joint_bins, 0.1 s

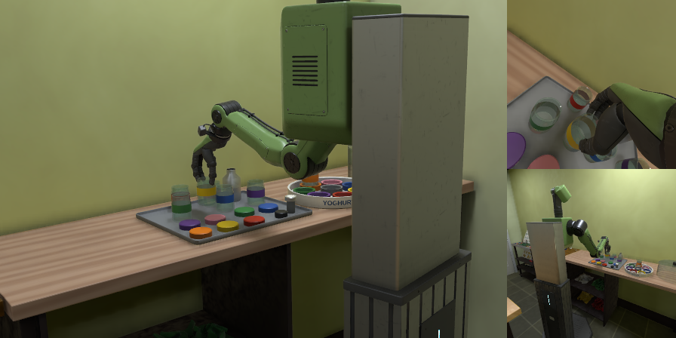R joints 35 7 80 -78 9, 661 -228 115, 0 0 -100, 98 -20 0, 44, tips 15 16 124, 24 75 125, 6 75 125, -10 40 61. Torso joints 796. Base. Camera -599 920 496, 67 -72 -21, -74 -68 -3

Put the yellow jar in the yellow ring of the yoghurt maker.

131 130 136 116 131 77 128 128 128 128 128 128 128 128 128 128 129 127 128 128 128 128
